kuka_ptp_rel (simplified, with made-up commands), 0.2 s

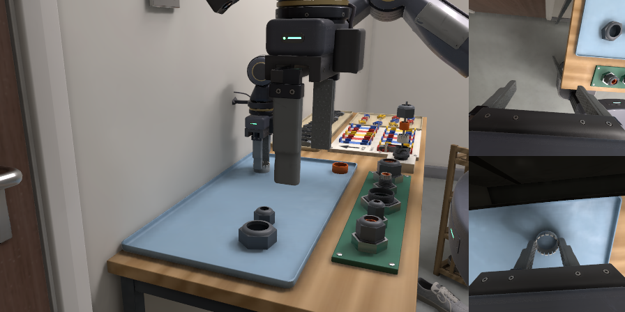R joints -8 56 -5 68 -19 59 15, 600 -158 848, 0 0 -100, 1 -100 0, 42. L joints -12 -1 -34 100 -20 74 -18, 341 413 1051, 0 0 -100, 0 -100 0, 110. Torso joints 491. Base. Camera 240 806 1164, 39 -88 -28, -91 -41 -1

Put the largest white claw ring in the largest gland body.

R: PTP_REL {A1 -0.18, A2 -0.47, A3 0.03, A4 -0.07, A5 0.06, A6 0.57, A7 -0.03}
R: GRIP(37.7)
